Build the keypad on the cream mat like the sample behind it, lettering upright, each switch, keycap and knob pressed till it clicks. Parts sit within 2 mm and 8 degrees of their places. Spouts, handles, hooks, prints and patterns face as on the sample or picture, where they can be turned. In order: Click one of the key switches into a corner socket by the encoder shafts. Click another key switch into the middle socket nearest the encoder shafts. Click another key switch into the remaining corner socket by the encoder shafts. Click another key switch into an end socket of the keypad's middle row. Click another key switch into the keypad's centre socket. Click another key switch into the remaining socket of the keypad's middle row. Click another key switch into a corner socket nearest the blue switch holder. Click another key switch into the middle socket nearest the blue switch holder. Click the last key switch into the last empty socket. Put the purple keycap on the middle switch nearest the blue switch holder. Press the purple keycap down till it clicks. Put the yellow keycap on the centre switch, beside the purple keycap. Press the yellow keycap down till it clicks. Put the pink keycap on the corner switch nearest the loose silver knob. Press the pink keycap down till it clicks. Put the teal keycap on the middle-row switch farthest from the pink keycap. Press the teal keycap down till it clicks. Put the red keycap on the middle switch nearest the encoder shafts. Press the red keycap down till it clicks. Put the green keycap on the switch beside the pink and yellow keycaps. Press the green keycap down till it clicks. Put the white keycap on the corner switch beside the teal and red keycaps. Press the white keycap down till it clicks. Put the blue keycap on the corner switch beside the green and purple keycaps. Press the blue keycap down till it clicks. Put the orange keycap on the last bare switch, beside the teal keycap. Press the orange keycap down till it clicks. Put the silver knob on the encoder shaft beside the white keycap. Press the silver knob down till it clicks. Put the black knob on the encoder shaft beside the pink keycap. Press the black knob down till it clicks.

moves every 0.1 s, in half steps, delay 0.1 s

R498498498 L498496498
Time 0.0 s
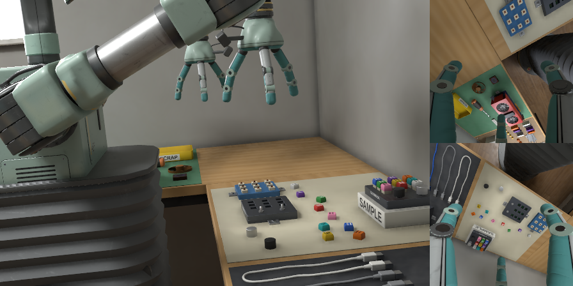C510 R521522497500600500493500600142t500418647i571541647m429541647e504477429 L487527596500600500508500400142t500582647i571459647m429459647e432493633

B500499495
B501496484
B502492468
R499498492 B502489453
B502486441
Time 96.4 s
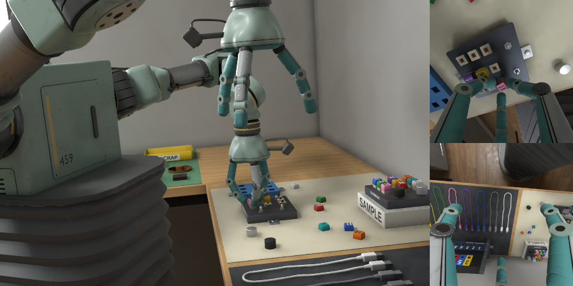C510 R513522432500600500536500593142t500418647i571541647m429541647e469477379 L513583520500600500521500402021t500518646i516491647m484491646e503508588

Lt500496500i500501500
Lt500498500m504502500
Lt500501500i501500500m502501500
Lt500497498i494503497m503502498
Lt500495498i491504496m504503497
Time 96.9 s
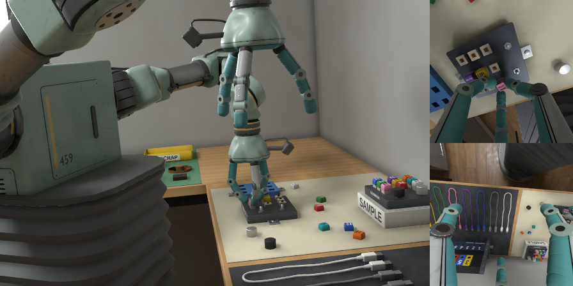C510 R513522432500600500536500593142t500418647i571541647m429541647e469477379 L513583520500600500521500402018t500517646i516491647m486492647e503508588

Li492504497
Li494503498
Lm505502498
hold
Li494504497
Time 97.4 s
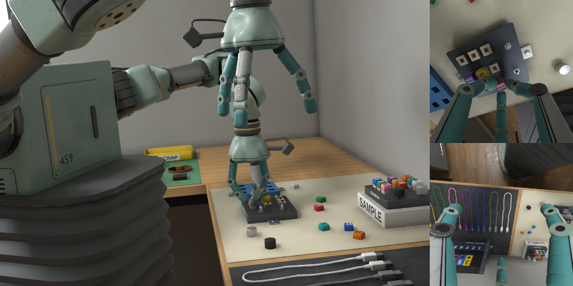C510 R513522432500600500536500593142t500418647i571541647m429541647e469477379 L513583520500600500521500402016t500516646i514491647m487492646e503508588

hold
hold
Lm505503498
L498498500500502500500t500495498
L498498500500518500500i493504497
L498498500500532500500
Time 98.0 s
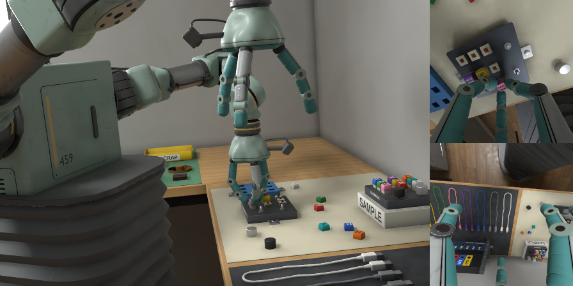C510 R513522432500600500536500593142t500418647i571541647m429541647e469477379 L513583520500600500520500402016t500516646i514492646m487492646e503508588

L498498500500532498500
Lt500496498i495504497m504502498
hold
hold
hold
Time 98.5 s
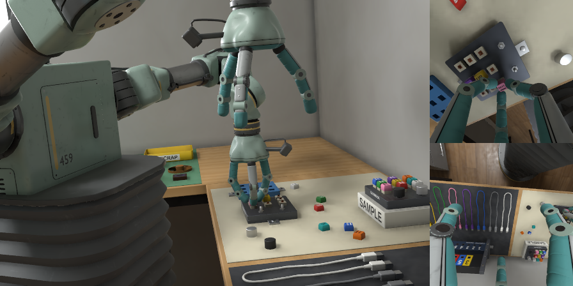C510 R513522432500600500536500593142t500418647i571541647m429541647e469477379 L513583520500600500505500400016t500516646i514492646m486492646e503508588

hold
hold
L498500498
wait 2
Li494504497m505503497
Lt500495498i493504497m506503497
Lt500494498i492505497m507504497
hold
Lt500496498i494504497m505503498
L498498500t500499499i498501499m502501499
Lt500501500i501500500m499500500
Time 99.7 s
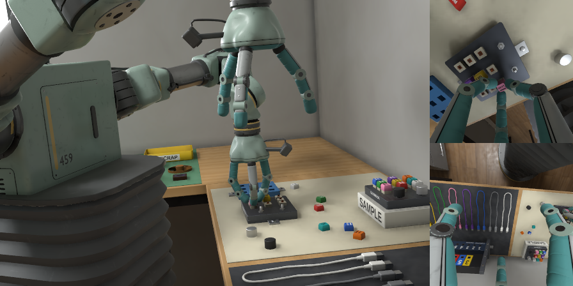C510 R513522432500600500536500593142t500418647i571541647m429541647e469477379 L513583520500600500505500400016t500516646i515492647m486492646e503508588

Lt500502500i502499500m498499500
L496496500t500503500i503498500m497498500
L498484500t500503500
L498474498
L498474498i502499500m499499500
Lt500501500m498499500
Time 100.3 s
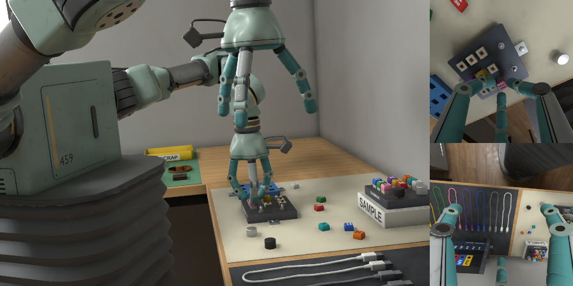C510 R513522432500600500536500593142t500418647i571541647m429541647e469477379 L513580520501600500505500400024t500520646i518489647m483490646e502507588

Lt500502500
hold
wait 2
Lt500496500i496503500m503502500
hold
Lt500496500i496502500
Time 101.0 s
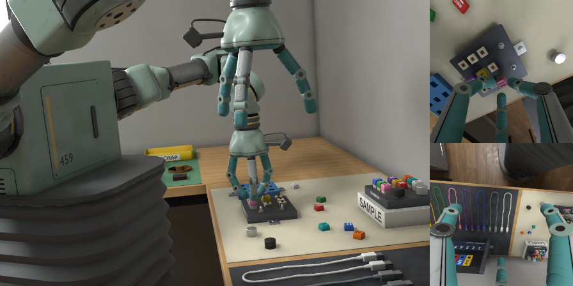C510 R513522432500600500536500593142t500418647i571541647m429541647e469477379 L513579520500600500505500400022t500519646i516491647m483491646e502507588

Lt500496500i495502500m504502500
Lt500496500i496502500
Lt500496500i496503500m503502500
Lt500496501i495503500m504502501
Lt500496501i495503500
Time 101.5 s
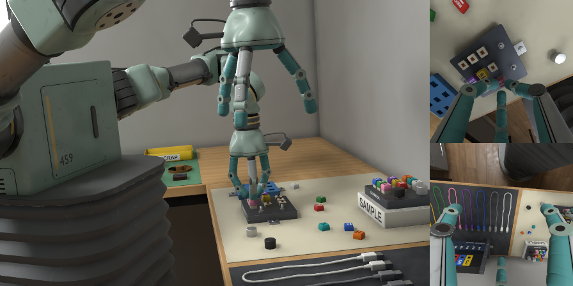C510 R513522432500600500536500593142t500418647i571541647m429541647e469477379 L513579520500600500505500400011t500513646i511494647m487493646e502507588

Lt500495500i495503500m504502500
Lt500494500i495503500m505503500
Lt500494500i496502500m505503500
Lt500495500m505503500
L498508500t500496498i495503497m504502498
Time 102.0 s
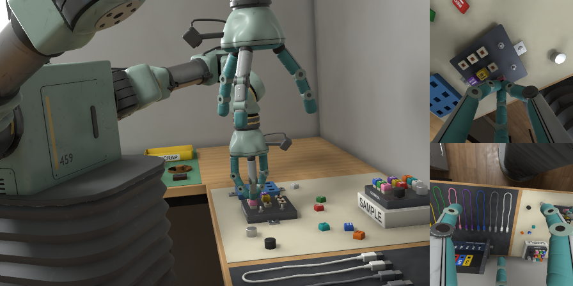C510 R513522432500600500536500593142t500418647i571541647m429541647e469477379 L513579520500600500505500400000t500508648i506496648m492495648e502507588

L498526500t500494497i493505496m506504496
L498532500t500494497i492505496m507504496
L496532500502500502500t500491496i490506495m510505495
L496520500t500490495i489506494m511506494
L496502502t500489495i487508494m512506494
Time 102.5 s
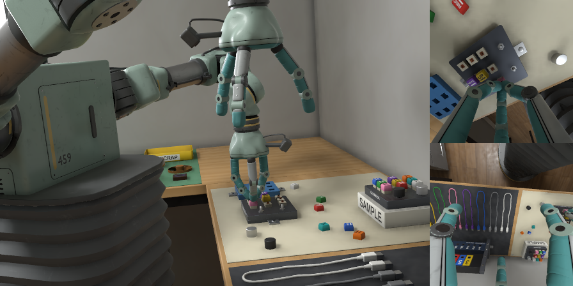C510 R513522432500600500536500593142t500418647i571541647m429541647e469477379 L513580520501600500505500400000t500507648i505497647m493497646e503507588

L496494502t500488494i486508492m513507493
L496494502i485509491m514507492
Lt500487493i484509490m515508491
Lt500486492i483510489m516508490
Lt500485491i482511488m517509489
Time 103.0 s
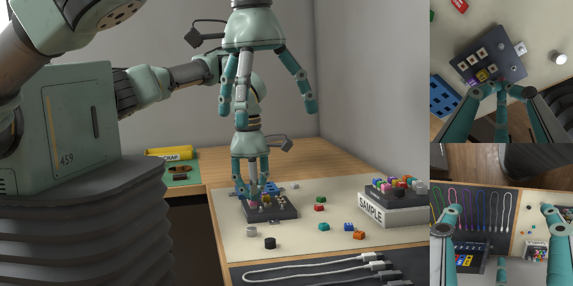C510 R513522432500600500536500593142t500418647i571541647m429541647e469477379 L513580520500600500505500400000t500507648i505497647m493497647e503507588

Lt500487493i486509490m514507491
L498496498t500486493i484510489m516509490
L500496496
L512492485500496500500t500493495i491506492m509505493e514486484
L527488473500494500500t500506498i504498497m497498498
L548490453500490500500t500515499i513493499m488493499
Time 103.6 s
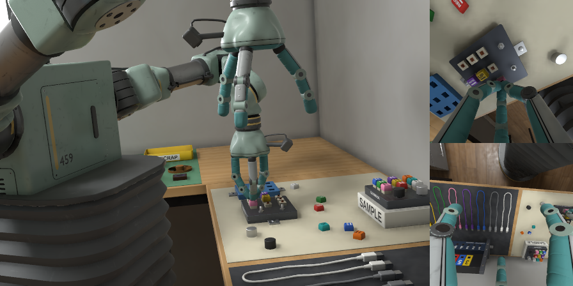C510 R513522432500600500536500593142t500418647i571541647m429541647e469477379 L514580519500600500506500400000t500506648i505496647m493497647e503507587

L566496437500488500500t500515500i514492501m488492501
L578504425500486500500
L584510419500484498500m495497501
L584516419500484498500i502499500
L584518419498484498500
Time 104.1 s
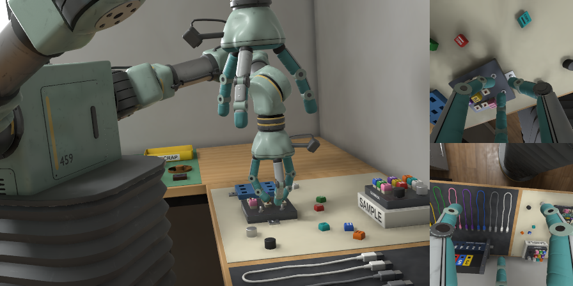C510 R514522432500600500536500593142t500418647i571541647m429541647e469477379 L529580506499600501515501401028t500522647i519489647m481489647e516504570

L582520423498484498500
L575522426498484500500
L562522439500486500500
L546520453500488498500
L525514473
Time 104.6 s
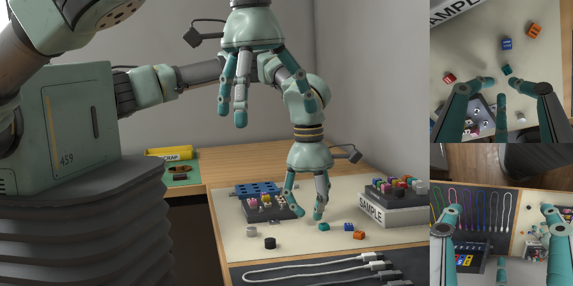C510 R513522432500600500536500593142t500418647i571541647m429541647e469477379 L544585491499600500526500403029t500523647i519489647m481489647e523507554

L512506487
hold
hold
hold
hold
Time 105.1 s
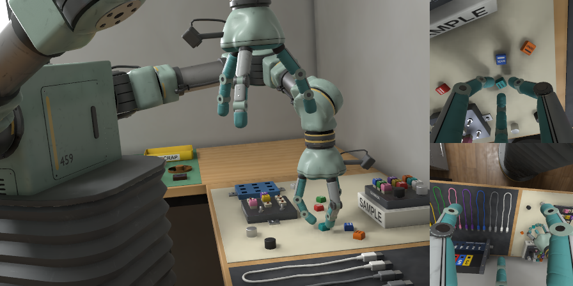C510 R513522432500600500536500593142t500418647i571541647m429541647e469477379 L547587489500600500528500404029t500523647i519489647m481489647e524508552

L496506500
L496514500
L496516502
hold
hold
hold
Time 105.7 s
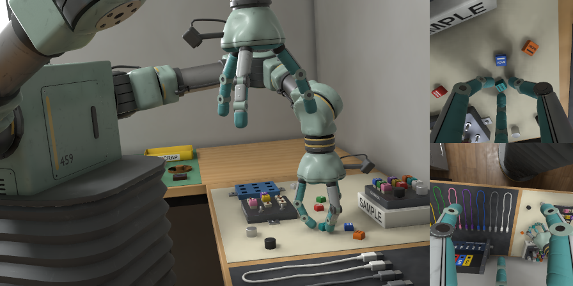C510 R513522432500600500536500593142t500418647i571541647m429541647e469477379 L547589489500600500528500404029t500523647i519489647m481489647e524509552

hold
Lt500496500i496503500m504502500
Lt500495500i495503500m505503500
Lt500495500
Lt500495500i495503500m505503500
Lt500495500i495503500m505503500
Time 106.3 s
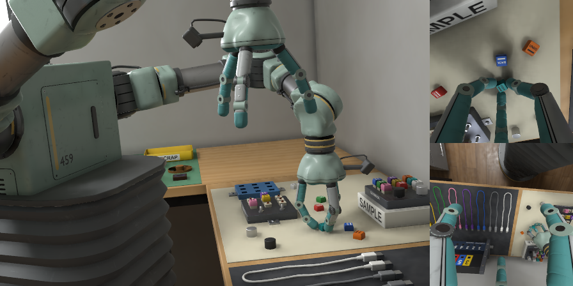C510 R513522432500600500536500593142t500418647i571541647m429541647e469477379 L547589489500600500528500404020t500518647i516491647m485491647e524509553

Lt500499500i498501499m502501499
Lt500497498i494503497m506503497
Lt500493496i490505494m510505494
L498496498
L498490498t500494497
L496480502500498500500
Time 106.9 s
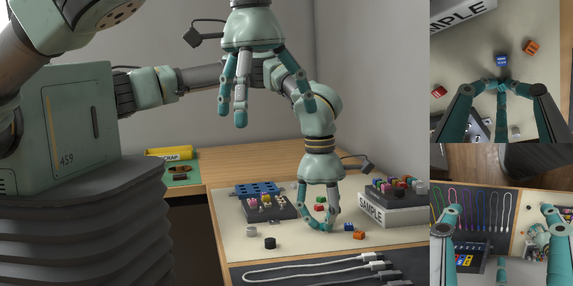C510 R513522432500600500536500593142t500418647i571541647m429541647e469477379 L547589489500600500528500404016t500515646i514492647m486492647e524509552

L488474517500484500500
L479470538500466500500
L469470561500442500500
L462470578500424500500e464490578
L457474588500412500500
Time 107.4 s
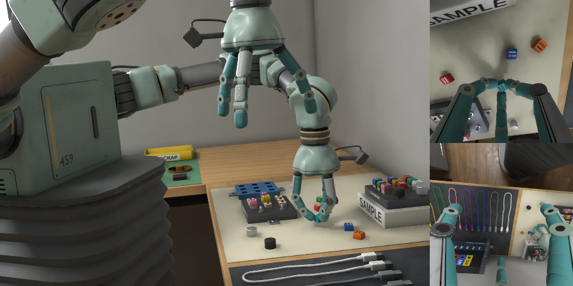C510 R513522432500600500536500593142t500418647i571541647m429541647e469477379 L544584495500600500547500412015t500515646i514492647m486492647e521507562

L455476591500408500500
L453478591500406500500
L453480589500406500500
L455484587500406502500
L458488584502408502500
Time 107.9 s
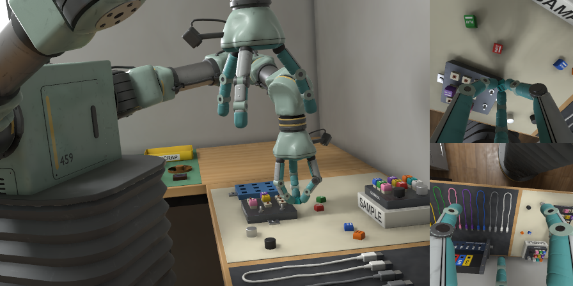C510 R513522432500600500536500593142t500418647i571541647m429541647e469477379 L535580514500600500591499459015t500515646i514492647m486492647e509509581

L463494570502418502500
L471500555502434500500
L482502532500458500500
hold
hold
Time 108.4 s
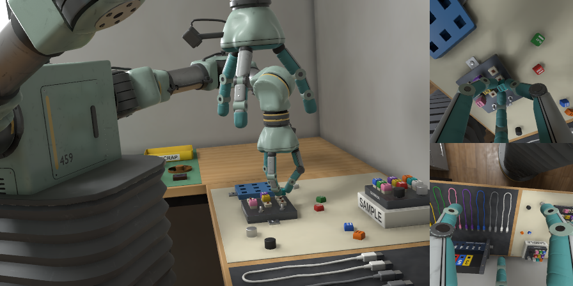C510 R513522432500600500536500593142t500418647i571541647m429541647e469477379 L530580526500600500600500506015t500515646i514492647m486492647e501512590

L498496500502498500500
hold
hold
hold
L496502500
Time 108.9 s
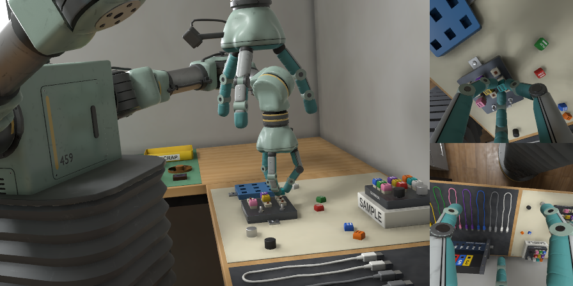C510 R513522432500600500536500593142t500418647i571541647m429541647e469477379 L530580527500600500600500508015t500515646i514492647m486492647e501512590

L494506499
L494512499
L496512500
L496510498
hold
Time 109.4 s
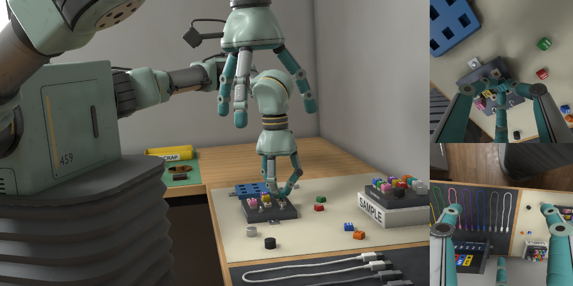C510 R513522432500600500536500593142t500418647i571541647m429541647e469477379 L529582527500600500600500508015t500515646i514492647m486492647e501512590

hold
hold
L498496500t500496499i493502497m507503497
Lt500499499i498501499m502501499
L498494500t500501500i501500500m499500500
Lt500502500i502499500m498499500
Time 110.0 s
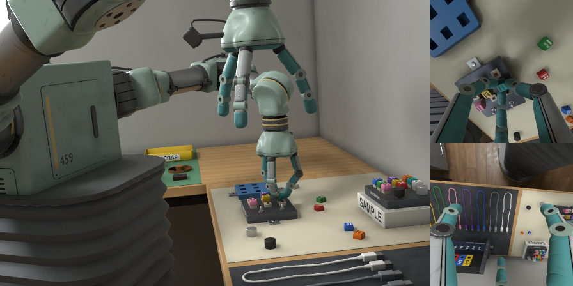C510 R513522432500600500536500593142t500418647i571541647m429541647e469477379 L529583527500600500600500508017t500517646i515492647m485492647e501513590

L498484500t500503500i503498500m497498500
L498476500t500504500i503498500m497498500
L498476500i503498500m497498500
L496484498
Lt500501500i501499500
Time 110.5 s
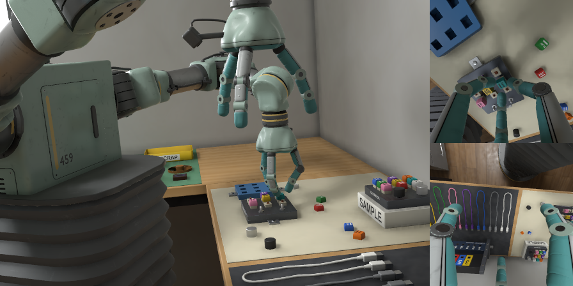C510 R513522432500600500536500593142t500418647i571541647m429541647e469477379 L529580527500600500600500508026t500521646i519490647m481490647e501512590

hold
Lt500501500m500499500
hold
Lt500495500i495502500m505502500
Lt500495500
Lt500495500i495502500m505503500
Lt500495500i495503499m505503499
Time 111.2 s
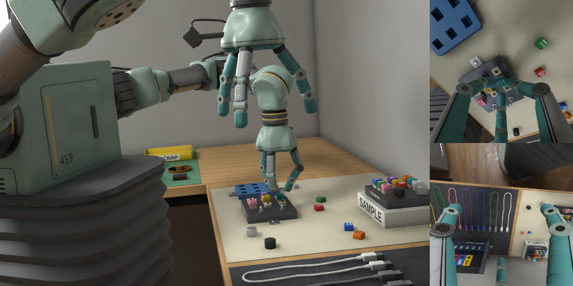C510 R513522432500600500536500593142t500418647i571541647m429541647e469477379 L529579527500600500600500508021t500518646i516491647m484491647e501511590

Lt500495500i495503500m505503500
Lt500495500m505503500
Lt500495500i496503500m504503500
Lt500495500i495503500m505503500
Lt500495500i495503500m505503500
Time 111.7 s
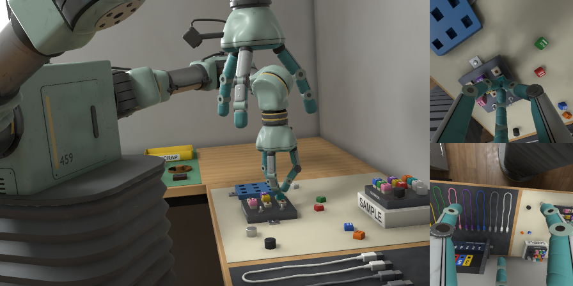C510 R513522432500600500536500593142t500418647i571541647m429541647e469477379 L529579527500600500600500508006t500511647i510494647m491495647e501511590

Lt500495500i495503500m505503500
L498506500t500495498i493504496m507504496
L498524500i493504496m507504496
L498532500t500495497m507504496
L498530502t500488494i485508491m515509491
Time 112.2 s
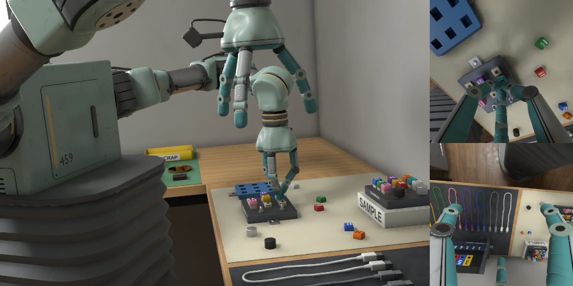C510 R513522432500600500536500593142t500418647i571541647m429541647e469477379 L529580526500600500600500508000t500507647i506497647m494497647e501512590

L498518502500500500500t500473482i468518471m532519471
L498502502t500462467i457524448m543525447
L498492504t500461464i456525443m544525442e500490498
Lt500462465i457525444m543525443
hold
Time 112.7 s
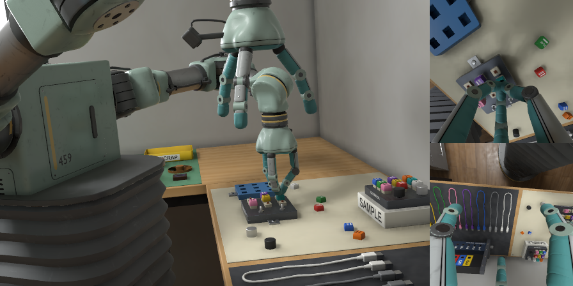C510 R514522432500600500536500593142t500418647i571541647m429541647e469477379 L529580526500600500600500508000t500505646i505497646m496497646e501512590

L494492499
hold
hold
hold
hold
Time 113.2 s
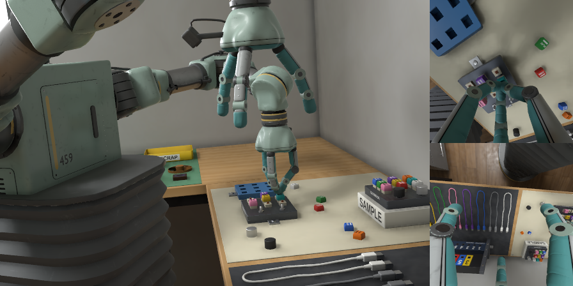C510 R513522432500600500536500593142t500418647i571541647m429541647e469477379 L529580527500600500600500508000t500505645i505497646m496497646e500511590

L513492493500496500500t500467471i460523452m540523451
L532488488500490500500t500485487i477512478m522513478
L555496480500484500500t500510498i504496497m495497497
L574508475500480500500t500519501i516490501m483490501
L582522472500478500500t500518502
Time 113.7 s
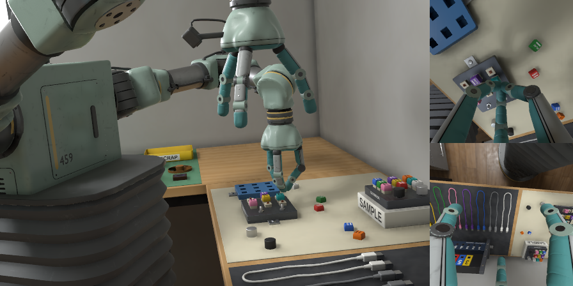C510 R513522432500600500536500593142t500418647i571541647m429541647e469477379 L534579525500600500599500512000t500507644i506497644m495497644e503510588

L582530470500478500500t500511503m488493503
L567532476500480498500i505497501
L549530482500484498500i501500500
L525518489
L511508495t500499500m500501500
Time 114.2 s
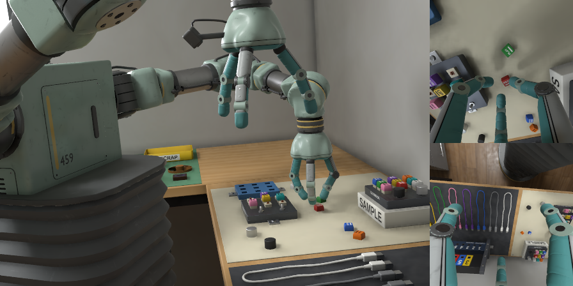C510 R514522432500600500536500593142t500418647i571541647m429541647e469477379 L549585520500600500596500526032t500524647i520488647m480488647e511512578

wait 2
Lt500499500i499501500m501501500
hold
L496504498500502500500
L494514497500506500500
L494518497500508500500
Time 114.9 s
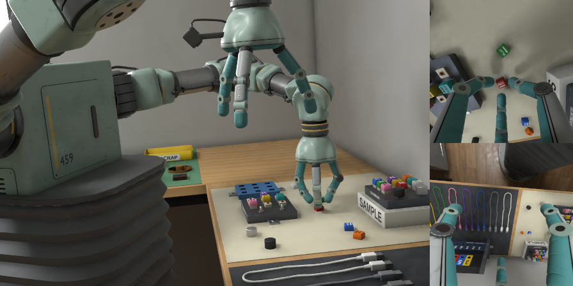C510 R513522432500600500536500593142t500418647i571541647m429541647e469477379 L551587519500600500596500528029t500522647i520489647m480489647e512513577

L496514498
hold
hold
hold
hold
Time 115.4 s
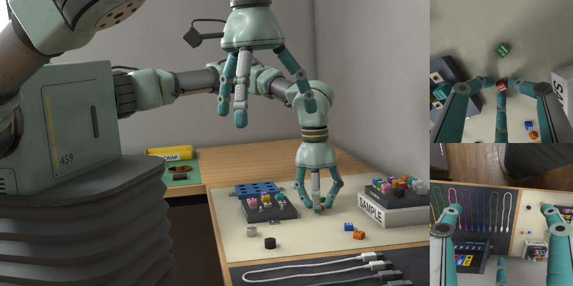C510 R513522432500600500536500593142t500418647i571541647m429541647e469477379 L550589519500600500597500525029t500522647i519489646m481489647e513514577

Lt500495500i496502500m504502500
hold
Lt500495500i496502500m505502500
Lt500495500i496503500m505503500
Lt500495500i496503500m505503500
Lt500499499i498501499m502501499
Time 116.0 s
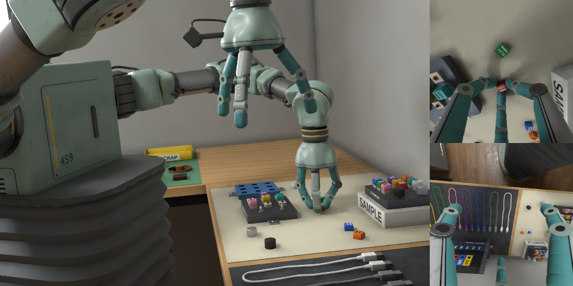C510 R513522432500600500536500593142t500418647i571541647m429541647e469477379 L550589519500600500597500525019t500517647i516491647m485491647e513514577

Lt500496497i494503496m506504496
Lt500494496i491505494m509505494
L496492500i491504495m508505495
L496484500i492504496m508504496
L492476499500510500500
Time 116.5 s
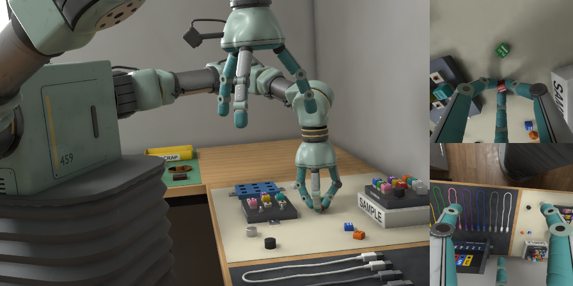C510 R513522432500600500536500593142t500418647i571541647m429541647e469477379 L550589519500600500597500525016t500516646i515492646m486492646e512514577

L484472500500526500500
L470470500500548500500
L456470501500572500500
L446468500500588500500e486476514
L441470501500598500500e484472516
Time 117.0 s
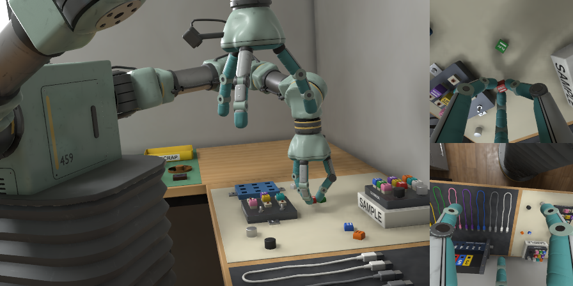C510 R513522432500600500536500593142t500418647i571541647m429541647e469477379 L544583519500600500599500490016t500516646i515492646m486492646e510511580

L439470501500600500500e481474520
L437472501500600500500
L436476500500600500500
L436482500500600500500
L437490501500602500500
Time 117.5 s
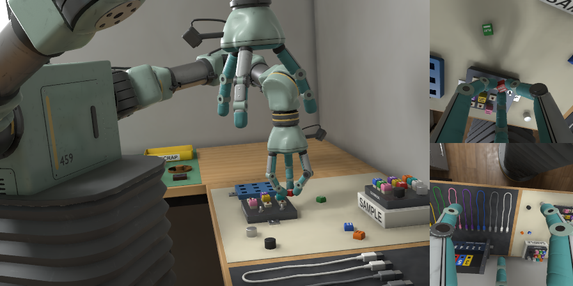C510 R513522432500600500536500593142t500418647i571541647m429541647e469477379 L533579520500600500574500433016t500516646i515492646m486492646e507507583

L437498501500602500500
L445504502500594500500
L456506501500580500500
L470506500500556500500
L484504500500532500500
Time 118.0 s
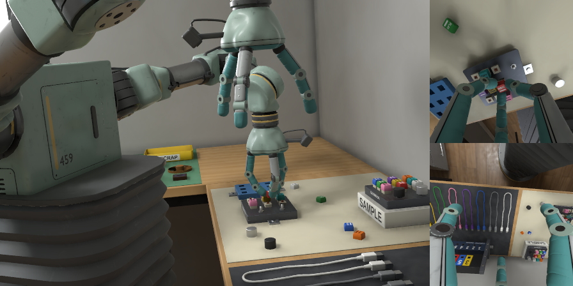C510 R513522432500600500536500593142t500418647i571541647m429541647e469477379 L523579520500600500517500402016t500516646i515492646m486492646e504507586

hold
hold
hold
hold
L496502500500496500500m508503497
L498508500500494500500
